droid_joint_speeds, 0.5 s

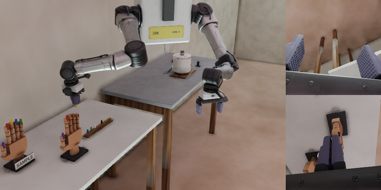R joints 73 -1 104 101 -81 -86 123, 326 -549 1066, -15 15 -98, 70 71 0, 1. L joints 48 9 -51 74 41 -101 45, 576 53 1051, 0 0 -100, 0 -100 0, 94. Torso joints 562. Camera 1875 -636 1719, -89 25 -38, 27 96 0

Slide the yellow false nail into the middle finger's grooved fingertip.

[-0.02, 0.14, -0.03, -0.41, -0.04, 0.01, 0.25, 1.00, 0.00, 0.00, 0.00, 0.00, 0.00, 0.00, 0.00, 0.00, 0.000]
